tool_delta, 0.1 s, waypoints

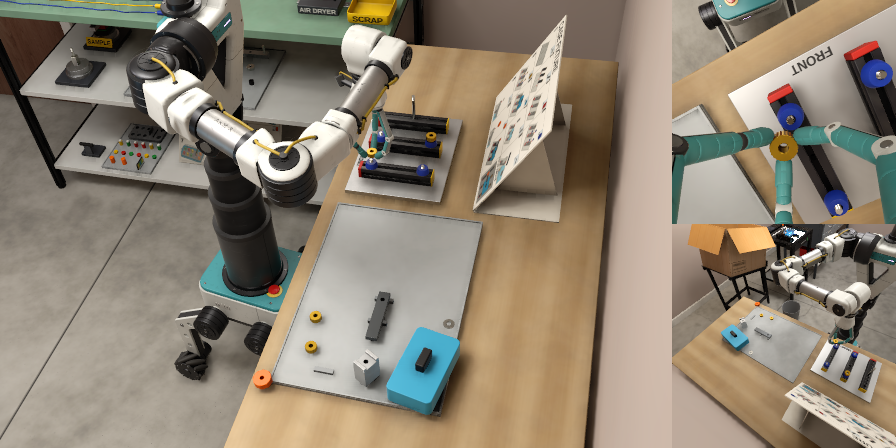R -37 1273 1435, 0 100 0, 96 0 28, 20, tips 0 -16 198, 14 8 199, -14 8 198. Base. Camera 1375, -7 72 69, 100 9 0

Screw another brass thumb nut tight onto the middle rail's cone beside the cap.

R592565500499500446485t500508498i488492496m512494496 B500501500
